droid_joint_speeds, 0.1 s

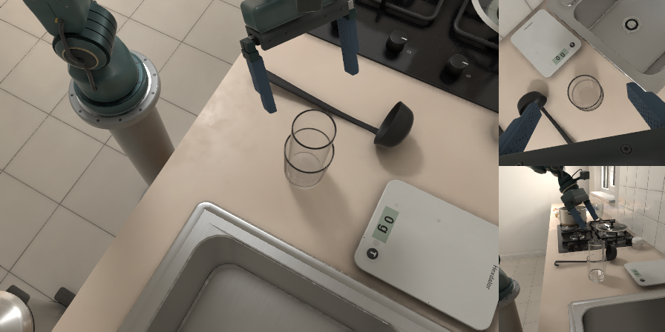R joints 19 -3 117 39 42 -153, 290 -246 243, 11 -53 -84, -98 -20 0, 110. Camera 142 -522 705, 8 37 -92, 96 -27 -2

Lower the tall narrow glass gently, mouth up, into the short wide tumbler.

done
